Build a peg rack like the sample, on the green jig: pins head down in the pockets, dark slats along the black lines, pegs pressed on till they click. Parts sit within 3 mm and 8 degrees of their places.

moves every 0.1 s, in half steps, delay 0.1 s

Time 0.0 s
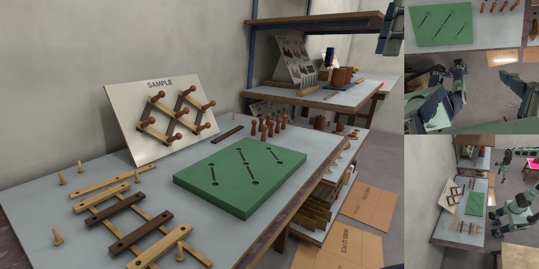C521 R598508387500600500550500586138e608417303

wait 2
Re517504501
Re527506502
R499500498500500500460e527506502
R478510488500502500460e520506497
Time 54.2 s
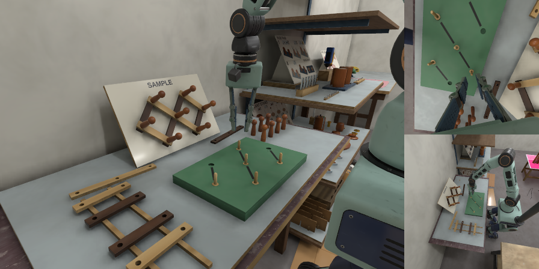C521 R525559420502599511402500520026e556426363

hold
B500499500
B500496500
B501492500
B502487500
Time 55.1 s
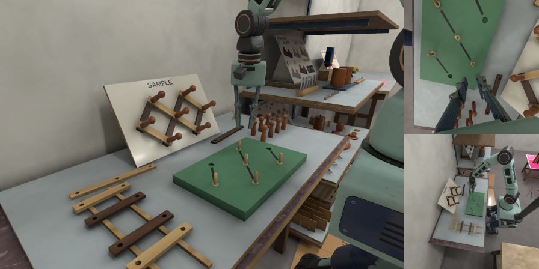C521 R530559428502599511402500520026e560426369

B504469501
B505467501
B505466500
B505464500
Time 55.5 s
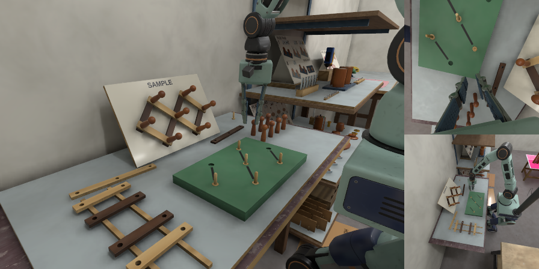C521 R538559439502599511402500520026e568426380

B505462500
B506462500
B506462500
B505463500
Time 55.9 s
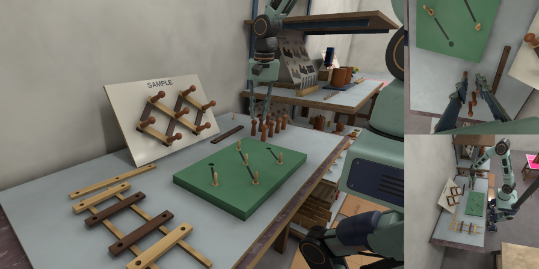C521 R547559453502599511402500520026e577426393

B505464500
B505465500
B505467500
B504469500
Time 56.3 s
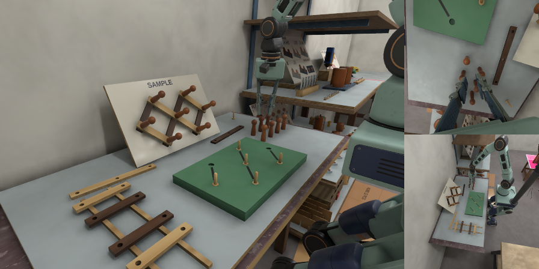C521 R556559466502599511402500520026e585426407

B504472500
B503476500
B503480500
B502483501
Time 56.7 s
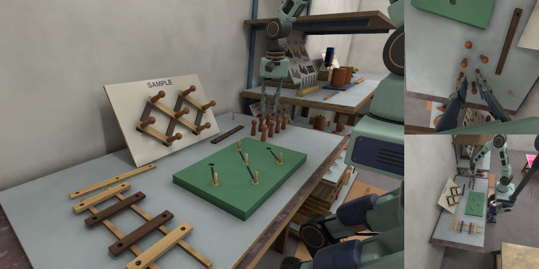C521 R562559475502599511402500520026e592426417

B502487501
B501492500
B501496499
hold
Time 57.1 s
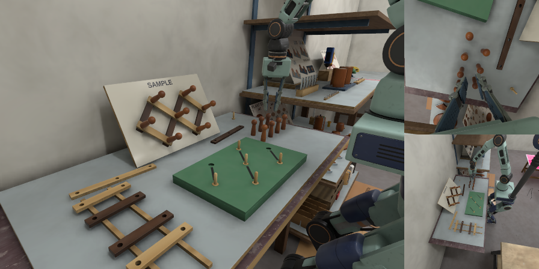C521 R565559479502599511402500520026e596426422

hold
hold
R483504525498508501503
R462508552496518500500
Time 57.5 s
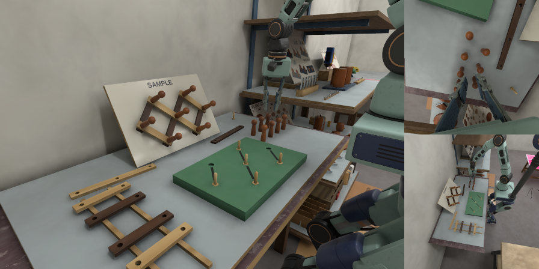C521 R565559480502599511402500520026e596426422

R445512574494526501500
R437512584494530501500
R434512591495532503500
R431514590495532503500
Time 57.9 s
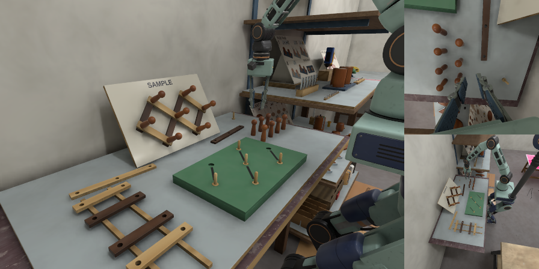C521 R553561497503600505408501539029e589435434

R435514588495532503500
R435516588496532505500
R441524579499528506500
R453532565500522504500
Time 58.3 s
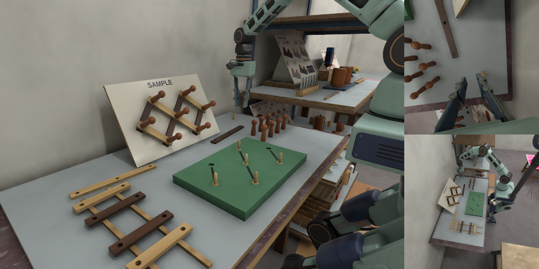C521 R539564516501600500420501560029e580453448

R472532539501512502500
R488530515501504502500
R498516501
hold
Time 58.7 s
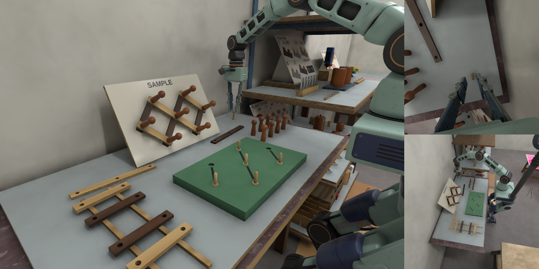C521 R534571522500600499425501566029e575466454

hold
hold
R497522502
R495540503
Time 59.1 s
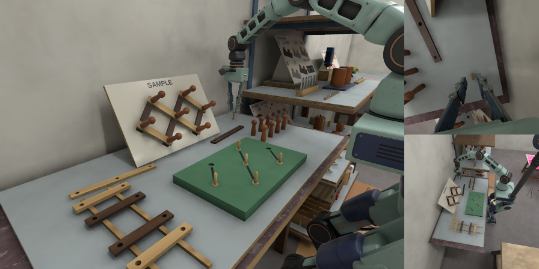C521 R534571522500600500425500566029e575466454

R496536500
R498518501
R500506500
R500504500
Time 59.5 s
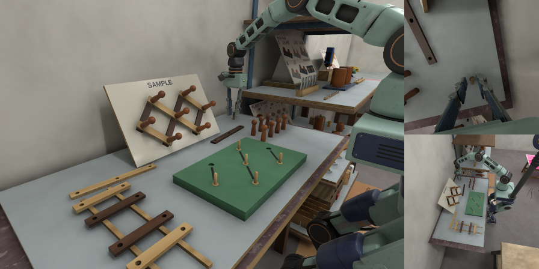C521 R533578523500600500425500566029e574470456

hold
hold
R500500500500502500471
hold
hold
